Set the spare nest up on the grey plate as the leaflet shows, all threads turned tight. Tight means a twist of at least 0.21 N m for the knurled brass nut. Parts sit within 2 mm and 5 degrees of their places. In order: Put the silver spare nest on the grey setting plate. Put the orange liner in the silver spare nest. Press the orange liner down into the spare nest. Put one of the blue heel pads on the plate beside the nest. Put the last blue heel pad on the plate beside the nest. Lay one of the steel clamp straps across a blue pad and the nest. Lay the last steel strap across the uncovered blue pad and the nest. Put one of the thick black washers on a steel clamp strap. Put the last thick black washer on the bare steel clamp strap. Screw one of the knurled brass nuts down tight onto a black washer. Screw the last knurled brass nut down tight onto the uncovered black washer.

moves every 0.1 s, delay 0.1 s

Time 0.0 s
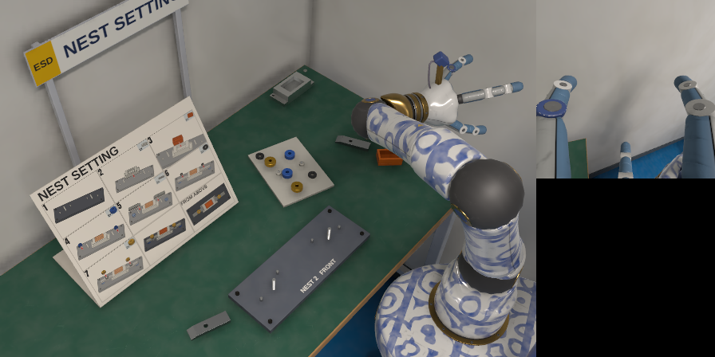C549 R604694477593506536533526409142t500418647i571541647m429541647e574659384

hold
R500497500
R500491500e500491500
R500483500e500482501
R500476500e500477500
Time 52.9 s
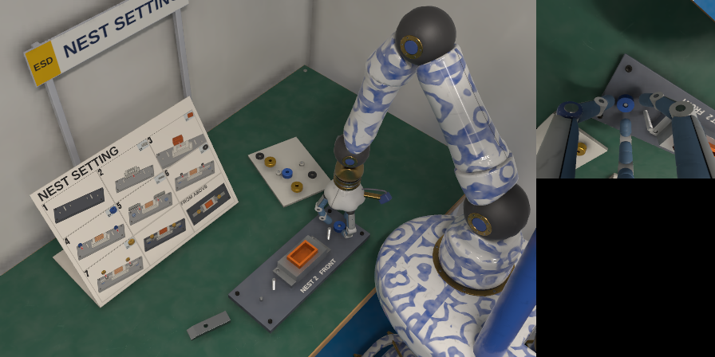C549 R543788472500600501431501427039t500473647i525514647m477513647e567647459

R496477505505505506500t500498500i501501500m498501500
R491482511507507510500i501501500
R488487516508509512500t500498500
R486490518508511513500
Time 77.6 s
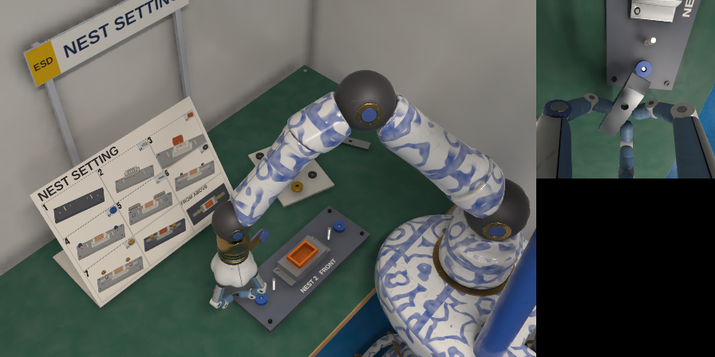C549 R488782420500600500545500411025t500473633i512510632m484511631e540658435

R531499512500480499500
R528501511500482500500
R525503510500485500500
R519504507500489499500
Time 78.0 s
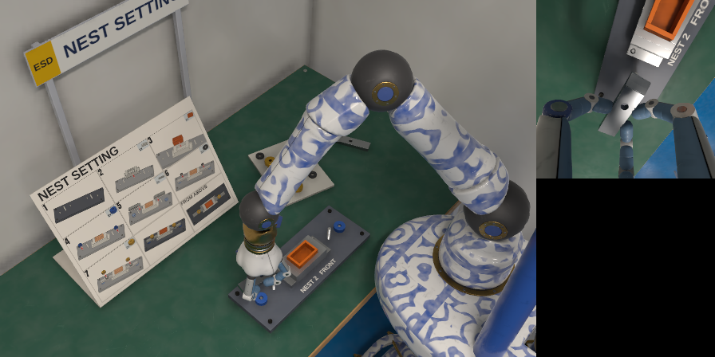C549 R498782425499600499565500424025t500473633i512510632m484511631e546654440

R512504506500492499500
R507504503501495500500
R503503502
R501502500
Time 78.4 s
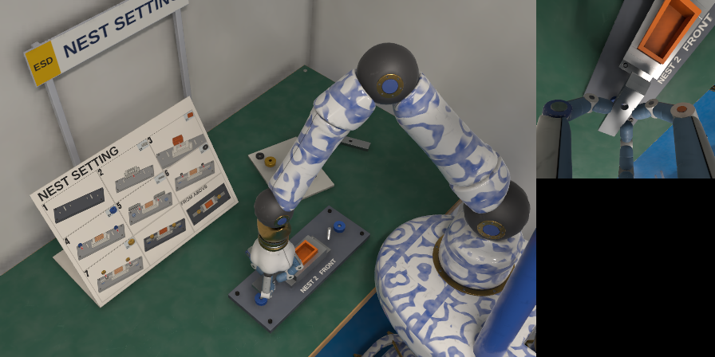C549 R503784427500600500573500431025t500473633i512510632m484511631e546653441

hold
hold
hold
R500503500499500499500
R500506500499500498500
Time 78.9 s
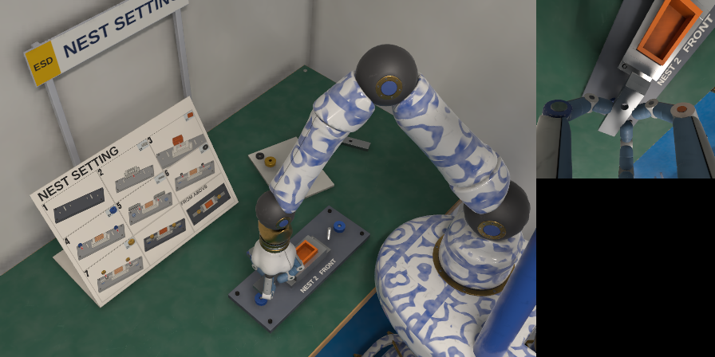C549 R503785427500600500572500431025t500473633i512510632m484511631e546654441

R500507501499501498500
R500505500499501498500
R500504500
R500504500
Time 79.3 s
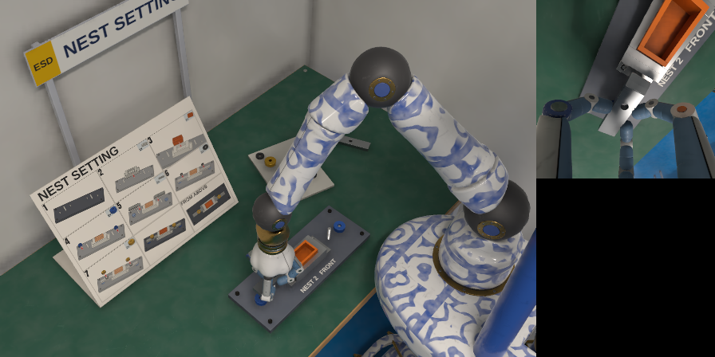C549 R503788427503600498572497430025t500473633i512510632m484511631e543657443

R500504500
R501504500
R501505500
R500505500
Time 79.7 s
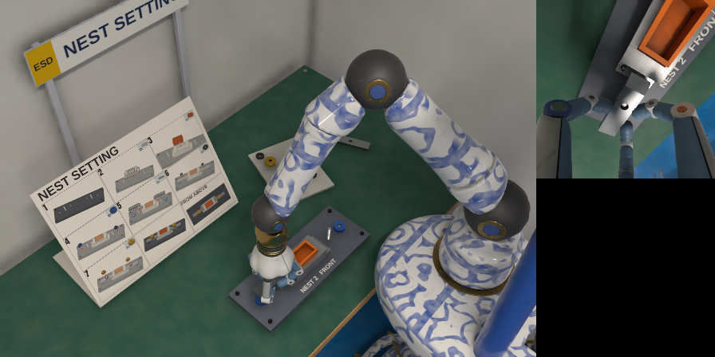C549 R503790427503600498572496430025t500473633i512510632m484511631e542658443

R500506500
R500507500
R500507500
R500506500
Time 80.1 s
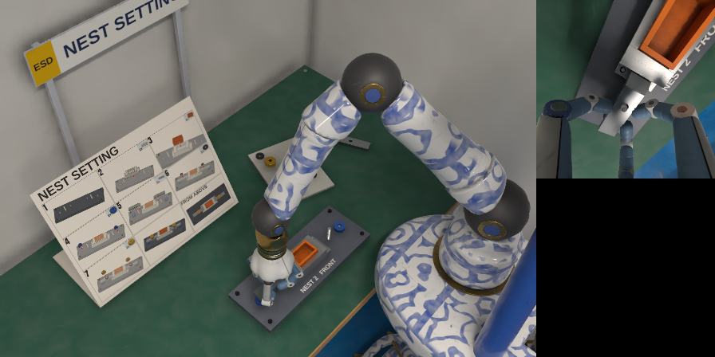C549 R503793427503600498572496430025t500473633i512510632m484511631e540660442

R500506500
R500505500
hold
R500502500
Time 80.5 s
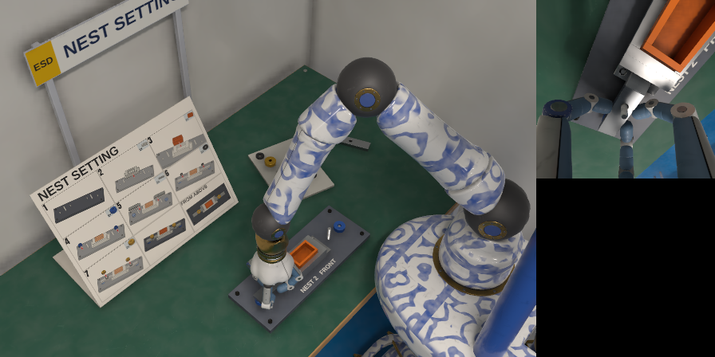C549 R503795427503600498572497430025t500473633i512510631m484510631e539661442

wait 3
R500501500t500506497i499496499m500497500
R500500500t500500501i499500500m501500500
Rt500499500i501500500m499500500
Rt500498500i502501500m498501500
Rt500498499i503501500m497501500
Rt500497499i503501500m496501500
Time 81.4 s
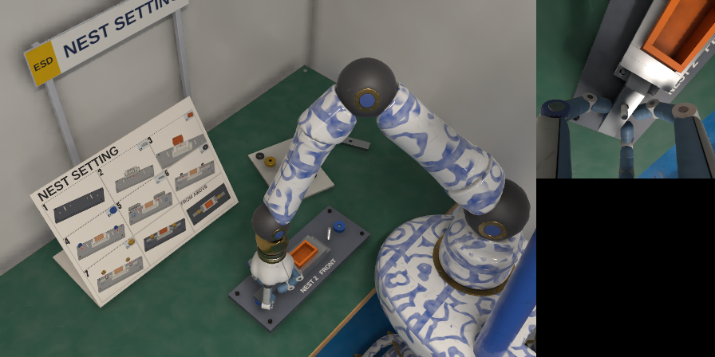C549 R503795427503600498572497430030t500470632i514512631m483512631e539661442

Rt500493502i512505501m491504501
R500499500t500495502i512504501
Rt500499500m493503501
R500498500t500503499m496501501
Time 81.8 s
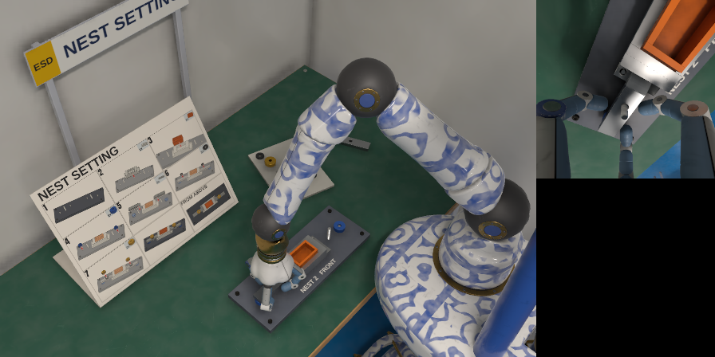C549 R503795427503600498572497430046t500465634i525516632m475515632e539661442

R500494500
R500488500e508491498
R501481500i501500500
R501476505499501501500
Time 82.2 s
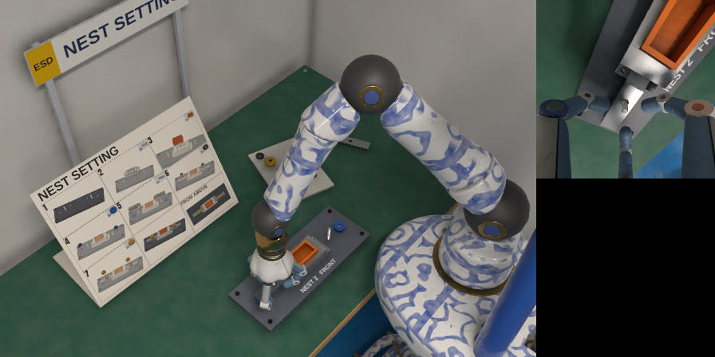C549 R503791427503600498572497430046t500468633i526516632m473515632e542658442

R502473517498502504500
R503474530497504508500i501500500m499501500
R504479541496507512500
R506485547496509514500
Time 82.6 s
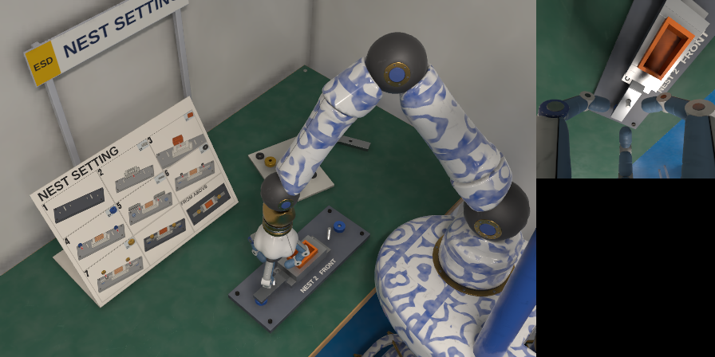C549 R504780440489599494566503425047t500468633i527516632m472516632e554650449

R508489550496511515500
R511491550497512515500
R513492550498512515500
R514493549499512515500
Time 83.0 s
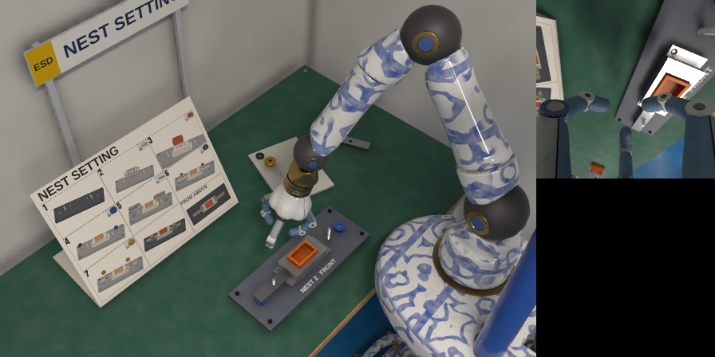C549 R507776460467594493551512415048t500468633i528516632m472516632e569647462

R516494548500513516500
R518495548501513516500
R519496547501512516500
R520497546502512515500
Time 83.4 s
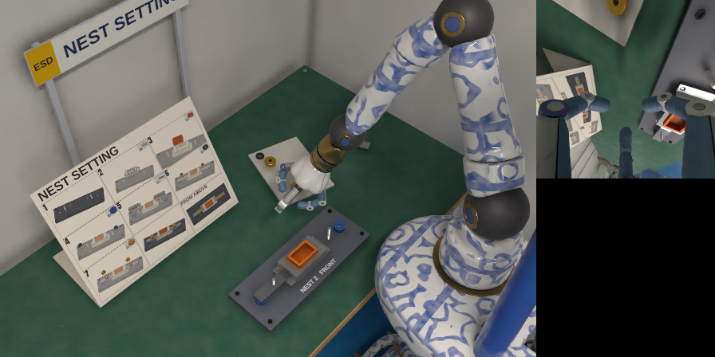C549 R512773478448585500534520408048t500468633i528516632m472516632e585649473

R522498546502513512500
R523498545502513509500e532509515
R524499544502513505500e527507511
R525501543501513500500
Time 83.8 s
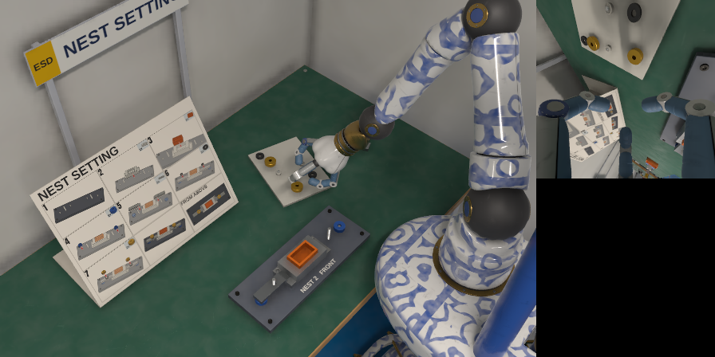C549 R520773497438577512513526404048t500468633i528516632m472516632e599653480

R525502542500512495500
R526503542498512492500
R527504541496513489500
R528505540494513487500
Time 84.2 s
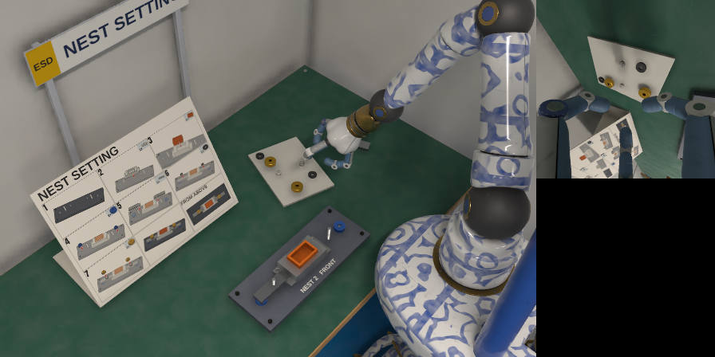C549 R531774514449584520499523403048t500468633i528516632m472516632e602653481

R528506540493513486500
R530508540493512486500
R531510538492512486500
R531511536491512487500
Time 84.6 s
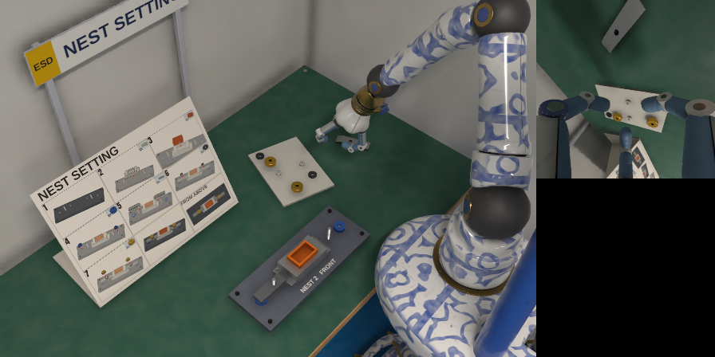C549 R544778531470594518486514402048t500468633i528516632m472516632e601657484

R530513533491513487500e488517514
R527516528491512488500e484519515
R520517521491511488500e483522516
R515517516491509489500e483523516
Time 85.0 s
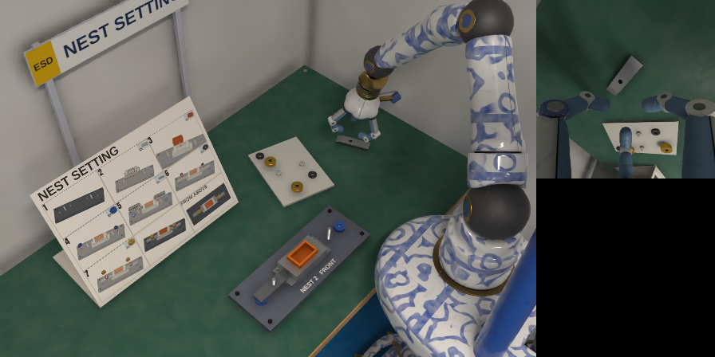C549 R555785543489599508471504404048t500468633i528516632m472516632e597665491

R509516510492507490500e484521513
R504512505495504493500
R501508501498502496500
R501505500
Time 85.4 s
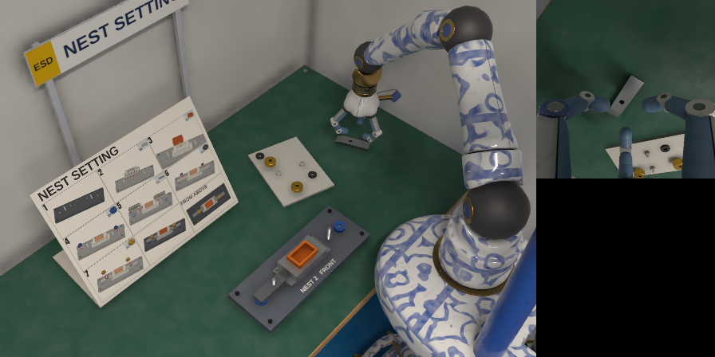C549 R558790545500600500464500407048t500468633i528516632m472516632e592672495

hold
R500501500
hold
hold
R499504499
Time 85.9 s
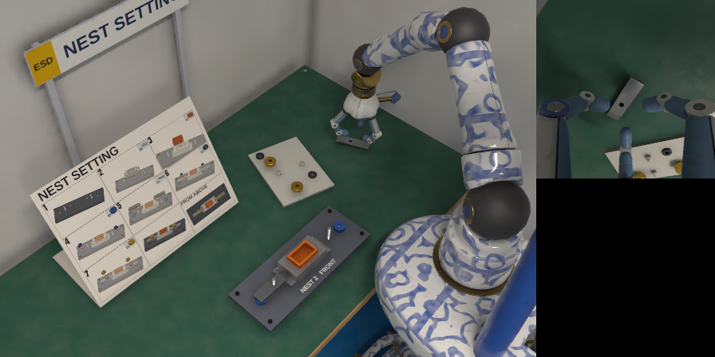C549 R558791545500600500464500407048t500468633i528516632m472516632e592672495

R499509498
R499513497
R498515497
R499516497500499500500
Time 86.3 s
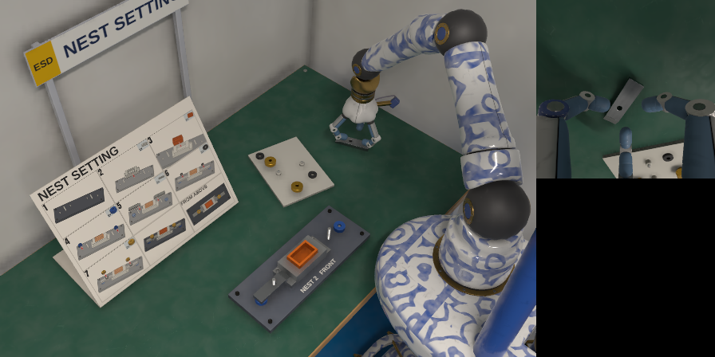C549 R558796544500600500464500407048t500468633i528516632m472516632e590675496

R499515498
R500513499
R500510500
R500507500
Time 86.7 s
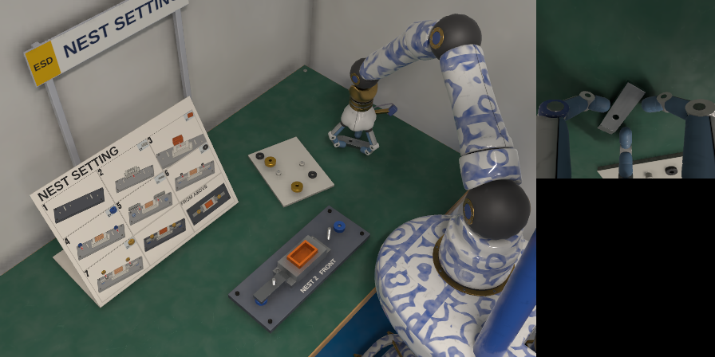C549 R557801544500600500465500406048t500468633i528516632m472516632e589678498

R500505500
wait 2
Rt500502500i498499501m502498501
Rt500504500i496498501m504497501
hold
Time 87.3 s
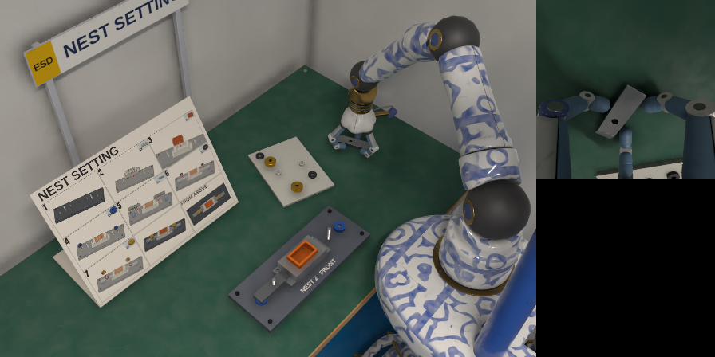C549 R558802544500600500465500406046t500469633i527516632m473516632e589679498

Ri496498500m504498500
Ri496498500m504498500
Ri496498500m504498500
Ri496498500m504498500
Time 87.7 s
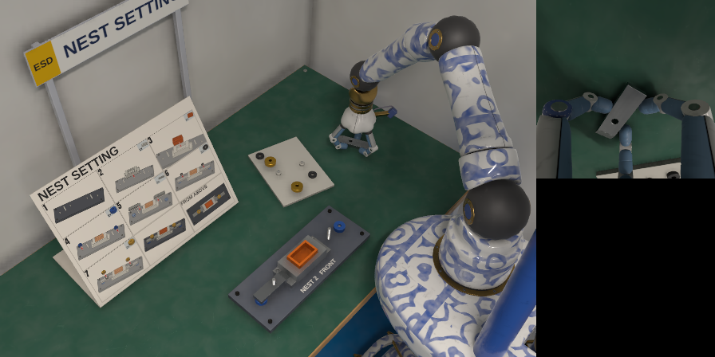C549 R558802544500600500465500406036t500472633i522513632m478513632e589679498

Ri497498501m504498501
Ri497497501m504498501
Ri497497500m499500500
Ri496497500m499500500
Ri496497500
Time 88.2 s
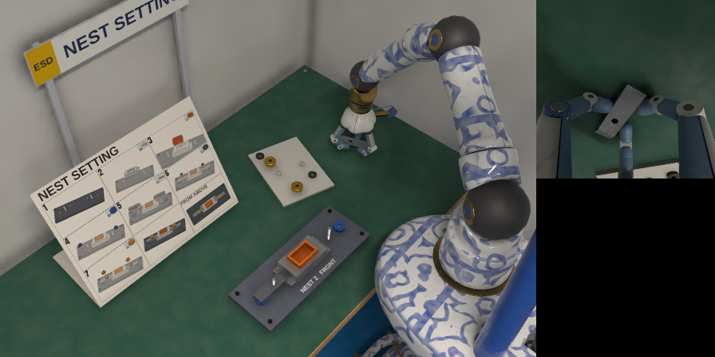C549 R558802544500600500465500406032t500472633i518511632m481512632e589679498

Ri496497500
Ri496497500
Rt500503500i500499500m501499500
Rt500506498i497497498m505497498
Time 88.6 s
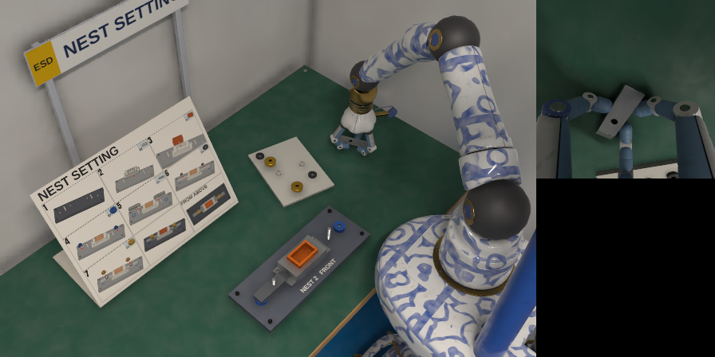C549 R558802544500600500465500406031t500471633i516510633m480512633e589679498

Rt500509496i494495495m508495495
Rt500510496i491493494m510494494
Rm507494495
Rt500510496i493492495m505494497
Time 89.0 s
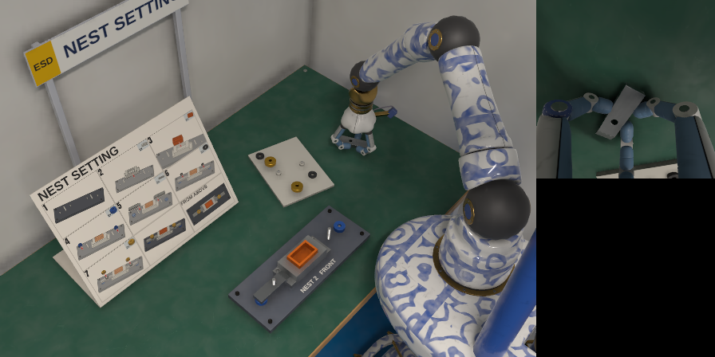C549 R558802544500600500465500406024t500473632i512511631m487511630e589679498

Ri494493495m504494496
hold
hold
R500498500
R500494500
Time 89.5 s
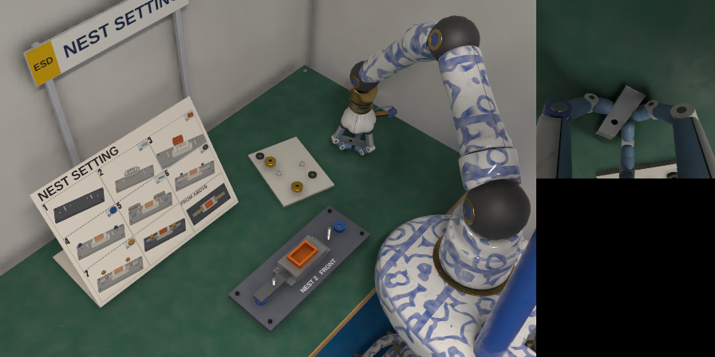C549 R558802544500600500465500406023t500473633i511511630m487511630e589679498

R500490500500498500500
R500487499500496500500i497492497
R499483498499492499500
R498479497500489499500
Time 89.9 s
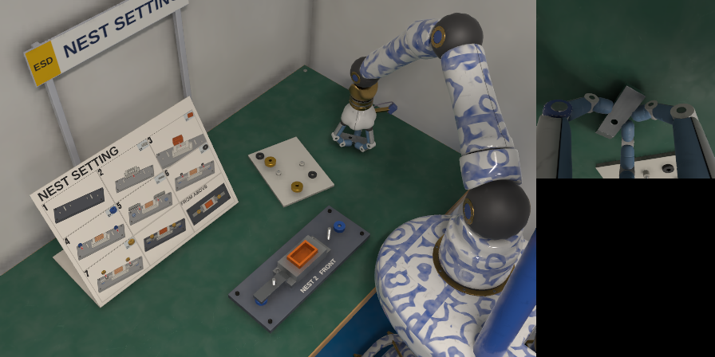C549 R557796543501600500473500404023t500473633i510511631m487511630e590676497

R494475492500487500500
R490472486500485500500
R484471477500484500500
R480473468500484500500
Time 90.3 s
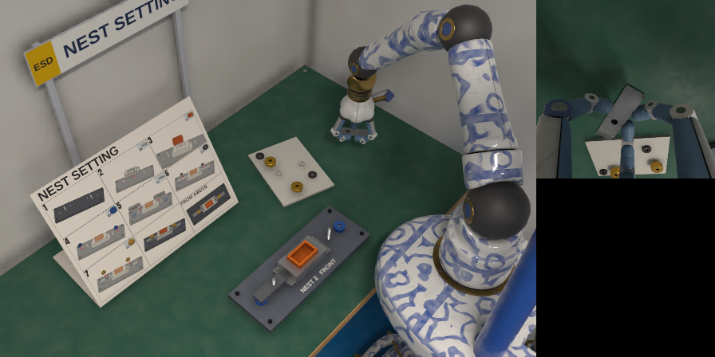C549 R553786538500600500491500400023t500473633i510511631m487511630e591667492

R478479461499485500500
R479485457499485500500
R481490455499484500500
R483492453499484500500
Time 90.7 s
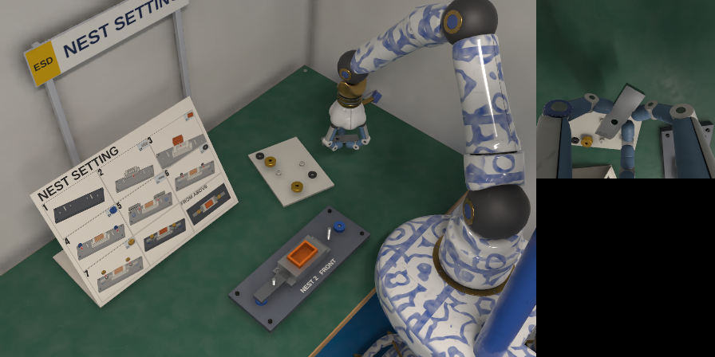C549 R544779518500600500517500401023t500473633i510511631m487511630e589658484

R485495452499484500500i498491496m504494497
R487497452500484500500
R489499451500484500500
R491500450499485500500
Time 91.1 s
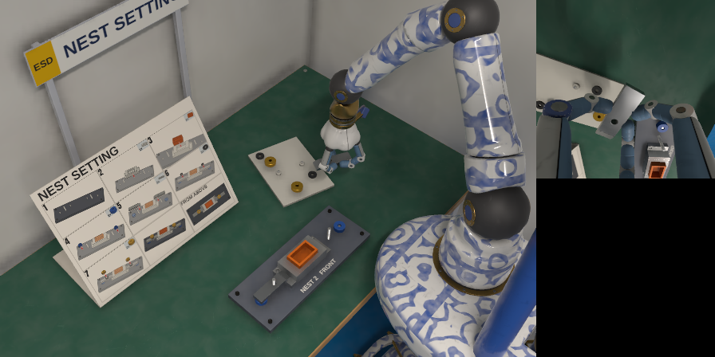C549 R540778500500600501536501407023t500473633i511511631m488511630e585651476

R493501450499485500500
R495503451499484500500
R498505453499484500500
R500507457500485500500
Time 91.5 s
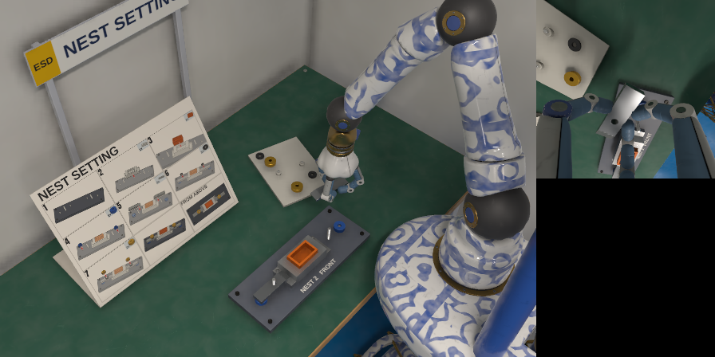C549 R539779480500600500556500417023t500473633i511511631m488511630e581647469

R501508465500486500500
R502508473499487500500m502493496
R502508482499490500500
R502507488499494500500
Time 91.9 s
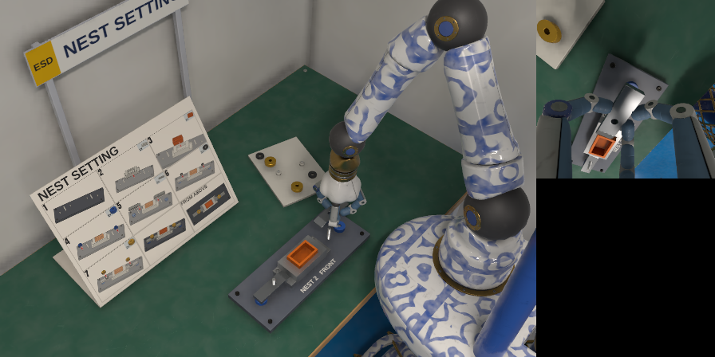C549 R540783468500600500571500429023t500473633i511511631m488511630e576647466

R500505493500497500500
R500504497
hold
R500501500
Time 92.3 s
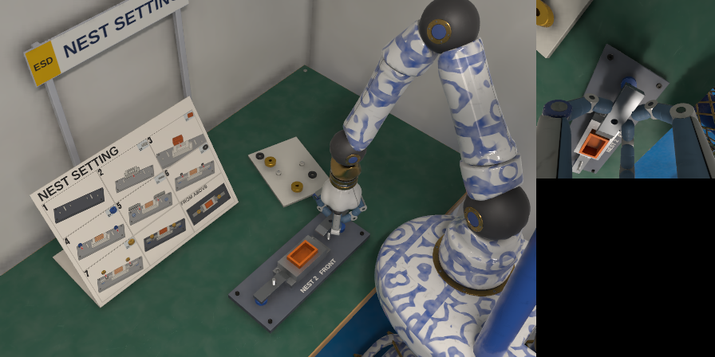C549 R540785466500600500572500431023t500473633i511511631m488511630e574648466

hold
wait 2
R500502499499500500500
R500505499
R500506499499500499500
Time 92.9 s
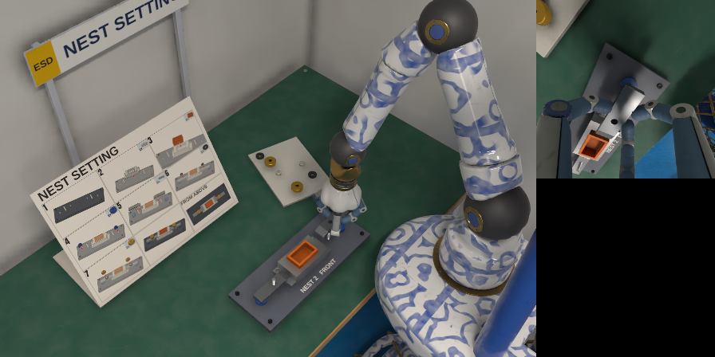C549 R540786466500600499572499431023t500473633i511511631m488511630e573649467

R500506499499500499500
R501505499
R500504500
R500504500
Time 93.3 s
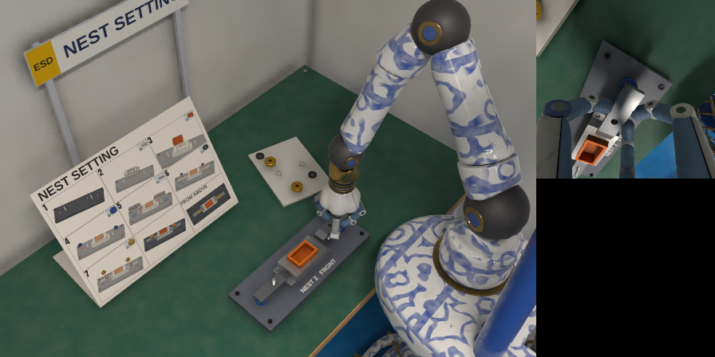C549 R540789466501600498572498431023t500473633i511511631m488511630e571650468

R500505500t500510495i499491496m502493497
R500505500
R500505500
R500505500
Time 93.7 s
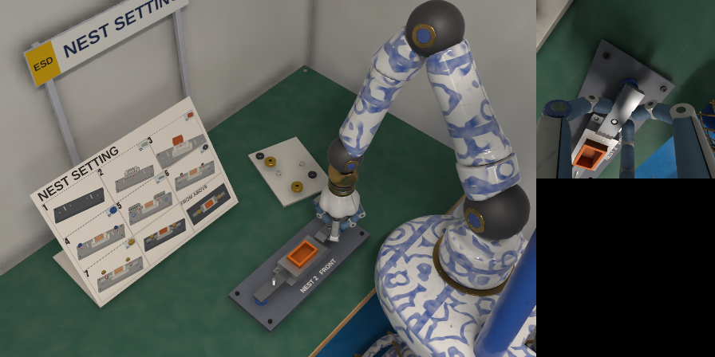C549 R540791466501600498572498431023t500473633i511511631m488511630e569652468

R500505500
R500506500
R500506500
R500505501
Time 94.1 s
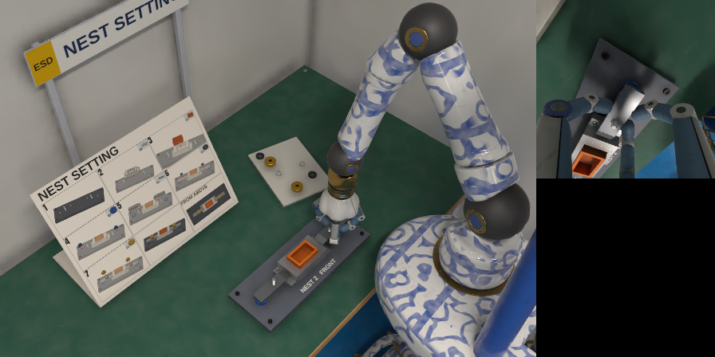C549 R540793466501600498572498431023t500473633i511511631m488511630e566653469

R500504500
R500503500
R500502500
hold
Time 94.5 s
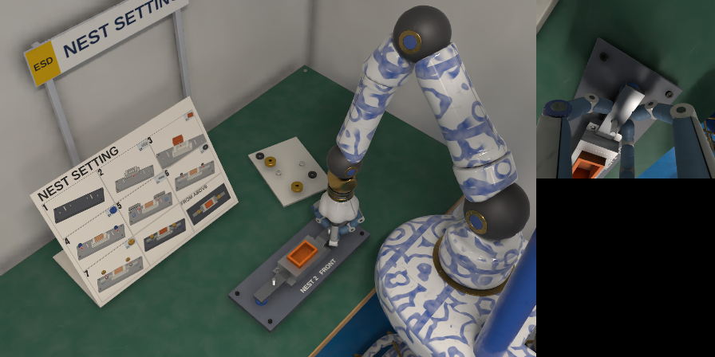C549 R540795466501600498572498431023t500473633i511511631m488511630e564654469

hold
Rt500505498i499496499m501496499
Rt500501500i499500500m501500500
Rt500499500i501500500m499501500
R501500500t500498500i502501500m498501500
Rt500497500i503501500m497501500
Rt500497500i504501500m497501500
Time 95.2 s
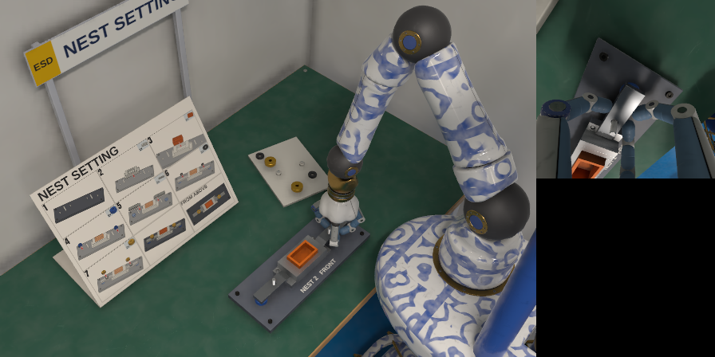C549 R540795466501600498572498431028t500470633i513512631m486512630e564654468

Rt500493501i513505501m490504501
Rt500495501i513504501m489504501
Rt500499500i511503501m490503502
Rt500503499i506501501
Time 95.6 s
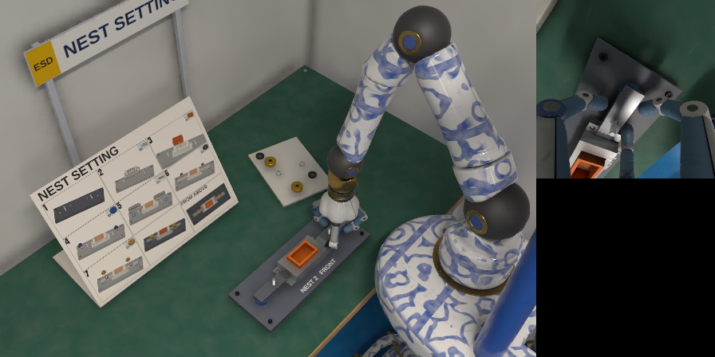C549 R540795466501600498572498431046t500466634i525516632m475516632e564654468

R500498500m497500501
R500494500
R500488500i501500500
R500481500m499500500
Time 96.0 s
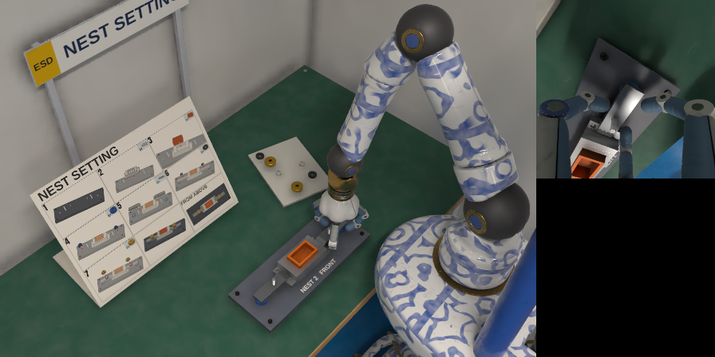C549 R540791466501600498572498431046t500468633i527516633m474516632e567653468

R500477503500501501500
R497478510500503504500
R494482517500506507500t500503500i496498500m504498500
R492487523501509509500t500504500
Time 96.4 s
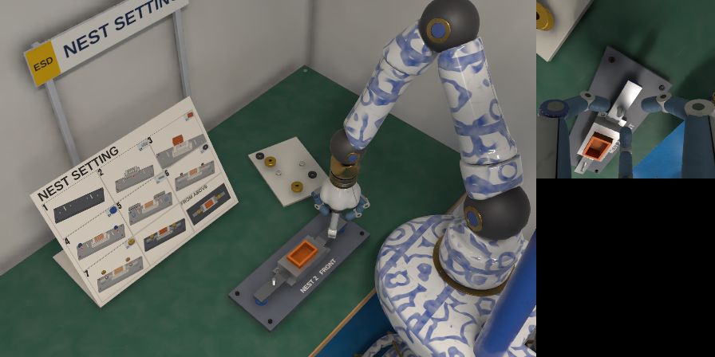C549 R538784469496600499569502428046t500469633i527516633m473515632e577648468

R491490526501512510500i496497500m504498500
R491493526501514511500t500504500i497498500m503498500
R492494527501516512500t500503499i498498499m502498499
R493495527500516513500t500501500i499500500m500499500
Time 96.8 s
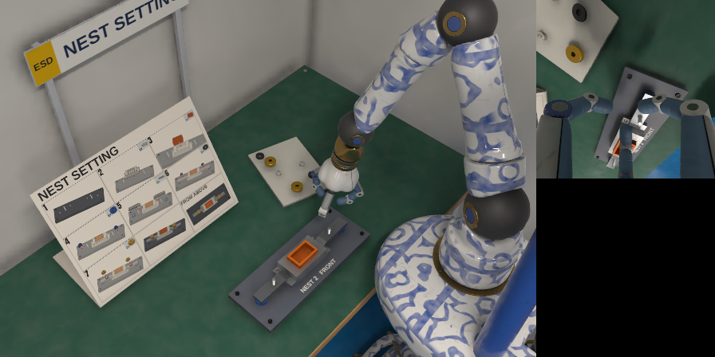C549 R533780482479598503550513414035t500474632i522513632m478513632e583647469

R493495527500516512500t500501499i497499499m502499499
R494496528499516510500t500500501i500500501m500500501
R494498528499516506500
R494500528497516501500
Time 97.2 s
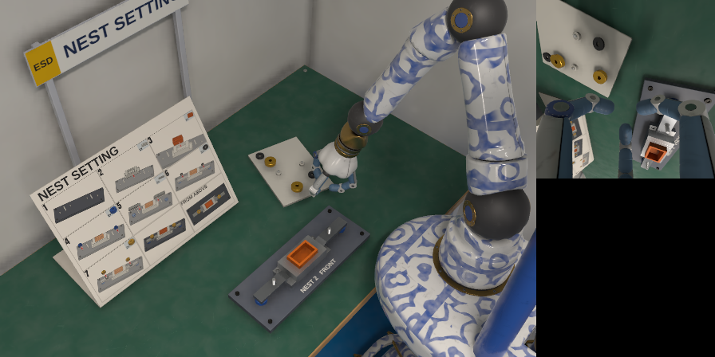C549 R531779492469595507530516406034t500474633i521512633m478512632e587648473

R493501528496516496500
R495502528495516493500
R496503528494516491500
R496505528494517490500
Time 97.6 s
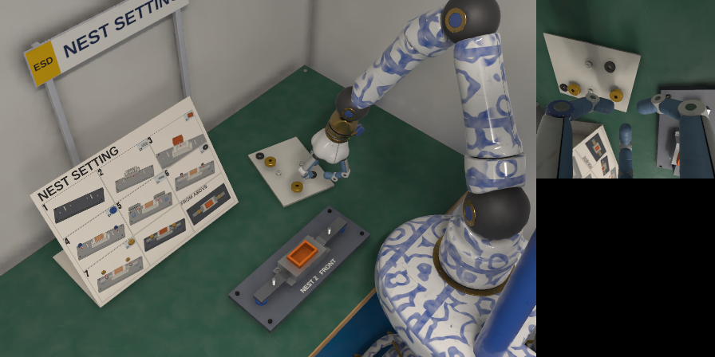C549 R528780503479598506508508401035t500474633i522513633m478513633e585653478

R497508527495516490500
R498511525496514490500
R500512522496512491500
R500512515497509492500
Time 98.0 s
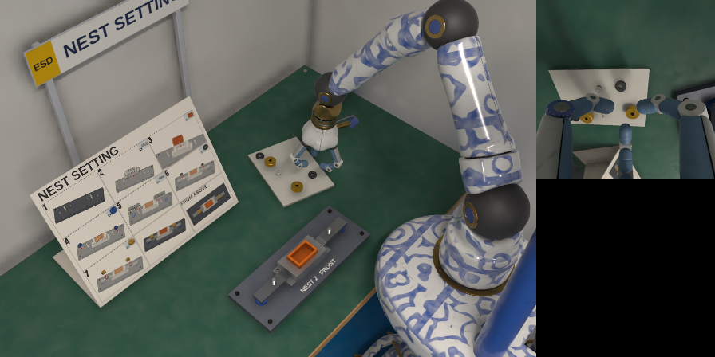C549 R528785514494600501488501401035t500474633i522513633m478513633e579661484

R500510508498506494500
R500508504
R500505502
hold
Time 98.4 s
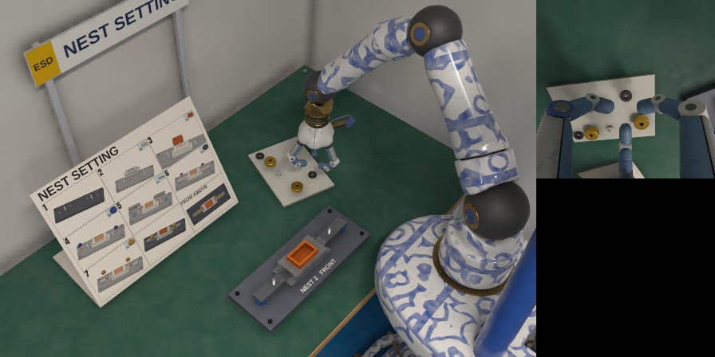C549 R528788516500600500483500401035t500474633i522513633m478513633e575666486

hold
R500500500
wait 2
R500504500
R500508499
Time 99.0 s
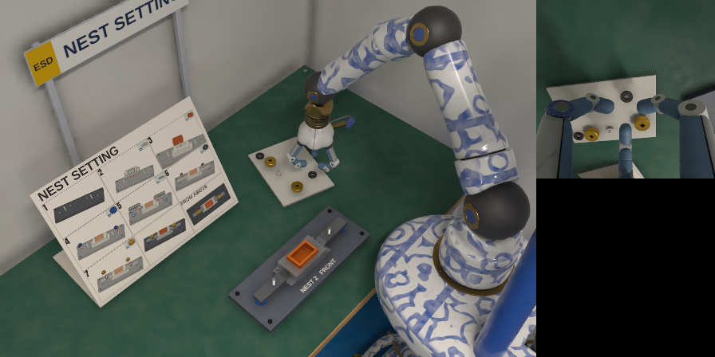C549 R528789516500600500483500401035t500474633i522513633m478513633e575666486

R500511499
R501512499500500499500
R501512500
R500511500
